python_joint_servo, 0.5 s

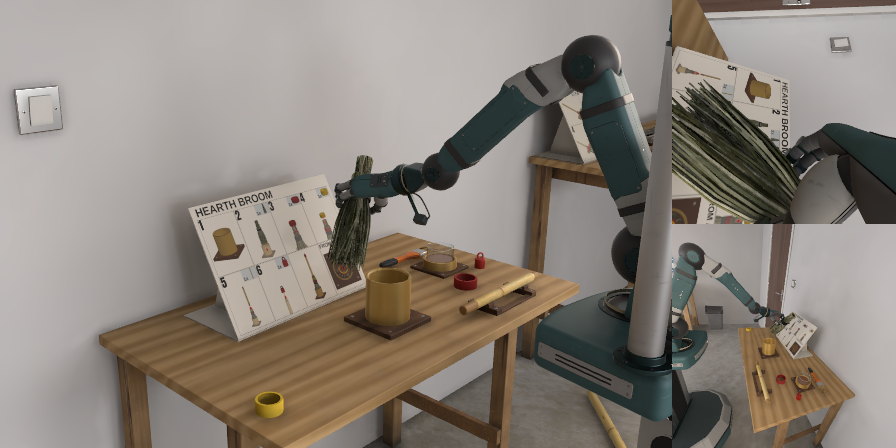R joints -19 16 119 -26 -49, 646 184 254, 73 -23 -64, 51 81 29, 56, tips 15 12 124, 21 85 125, 4 80 125. Torso joints 492. Base. Camera -625 1170 719, 77 -56 -30, -59 -81 0
arm.servo_j([-0.329, 0.278, 2.083, -0.450, -0.853])
arm.gripper.move(0.056)
arm.move_thumb(0.015, 0.012, 0.124)
arm.move_index(0.021, 0.085, 0.125)
arm.move_middle(0.004, 0.080, 0.125)
torso.move(0.492)
base.move(0.000, 0.000, 0.000)

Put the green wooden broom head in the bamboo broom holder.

arm.servo_j([-0.362, 0.181, 2.409, -0.965, -1.380])
arm.gripper.move(0.042)
arm.move_thumb(0.017, 0.038, 0.119)
arm.move_index(0.021, 0.068, 0.124)
arm.move_middle(0.004, 0.070, 0.123)
